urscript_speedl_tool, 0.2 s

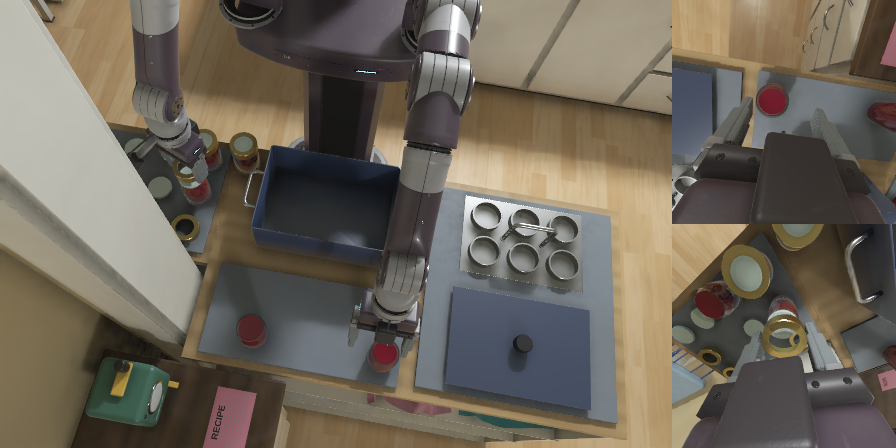R -256 944 519, 0 100 0, 84 0 -54, 58. L 119 956 175, -6 95 -30, -98 0 19, 84. Base. Camera 1080, 4 92 39, 100 -4 0

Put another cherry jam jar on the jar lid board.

speedl(in_tool([0.000, 0.000, 0.000, 0.00, 0.00, 0.00]), a=5) # right
rq_move(118) # right
speedl(in_tool([0.027, -0.067, 0.016, 0.01, 0.01, -0.10]), a=5) # left
rq_move(26) # left
set_base([0.000, 0.000, 0.00])
